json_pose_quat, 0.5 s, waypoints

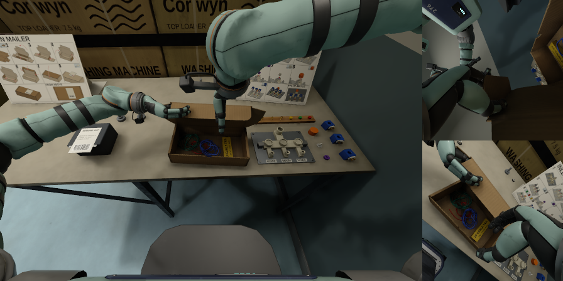R 379 -23 1124, -32 -1 -95, 95 2 -32, 42, tips 12 12 104, 18 66 106, 4 67 105. L 487 89 1081, 48 -84 -25, 80 54 -26, 26, tips 18 -25 104, 16 -66 105, 3 -59 105. Base. Head 0 49. Camera 109 1 1413, 60 0 -80, 0 -100 0
{"right": {"position": [0.379, -0.023, 1.124], "rotation": [0.113, -0.690, -0.705, 0.114], "gripper": 0.042, "thumb": [0.012, 0.012, 0.104], "index": [0.018, 0.066, 0.106], "middle": [0.004, 0.067, 0.105]}, "left": {"position": [0.487, 0.089, 1.081], "rotation": [0.482, 0.299, 0.732, -0.377], "gripper": 0.026, "thumb": [0.018, -0.025, 0.104], "index": [0.016, -0.066, 0.105], "middle": [0.003, -0.059, 0.105]}, "base": [0.000, 0.000, 0.000], "head": [0.000, 0.852]}

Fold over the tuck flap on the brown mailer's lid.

{"right": {"position": [0.485, -0.015, 1.141], "rotation": [0.176, -0.685, -0.684, 0.178], "index": [0.017, 0.067, 0.106]}, "left": {"rotation": [0.482, 0.298, 0.734, -0.374], "gripper": 0.022, "thumb": [0.013, -0.025, 0.104], "index": [0.017, -0.063, 0.105]}, "base": [0.000, -0.001, 0.000]}
